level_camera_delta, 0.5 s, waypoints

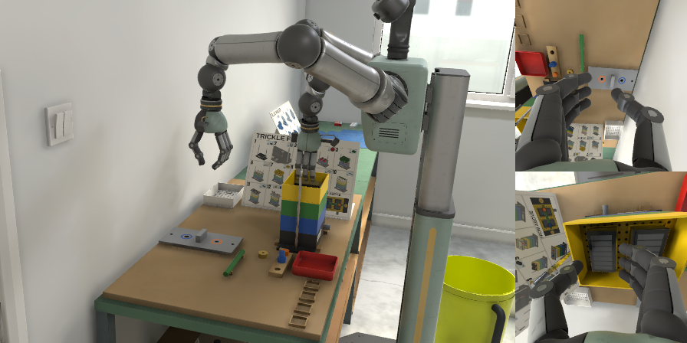R 188 495 1644, 5 99 15, -28 16 -95, 55, tips 0 -37 144, 23 34 147, 0 35 147, -23 35 146. L -118 408 1421, -1 100 0, -96 -1 28, 30, tips 0 25 145, 23 -23 147, 0 -23 147, -23 -23 146. Base. Camera 739, 1 29 96, 100 -4 0

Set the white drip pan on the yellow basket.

R470470520499521503525t500486501i500515500m500515500r500515500 L500500501500500499501t500499499i500500500m500500500r500500500 B500500500
